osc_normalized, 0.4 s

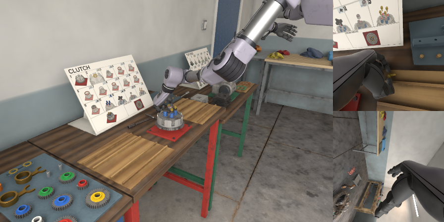R 643 -365 338, -59 -67 -45, 68 -71 16, 96, tips 15 -12 123, 26 105 124, 5 106 125, -16 106 122, -40 102 103. L 389 556 6, 11 -37 -92, -31 -89 32, 8, tips 15 -30 108, 22 -62 109, 5 -44 74, -11 -40 66, -27 -38 59. Base. Camera -681 838 492, 88 -24 -40, -25 -97 2

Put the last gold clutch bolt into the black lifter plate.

[0.000, 0.000, 0.000, 0.000, 0.000, 0.000, -1.00, 0.000, 0.000, 0.000, 0.000, 0.000, 0.000, 0.000, 0.000, 0.000, 0.000, 0.000, 0.000, 0.000, 0.000, 0.000, 0.000, 0.000, 0.000, 0.000, 0.000, 0.000, 1.00, -0.001, -0.029, 0.001, -0.001, 0.035, -0.002, 0.000, 0.000, 0.000, 0.000, 0.000, 0.000, 0.000, 0.000, 0.000, 0.000, 0.000, 0.000]
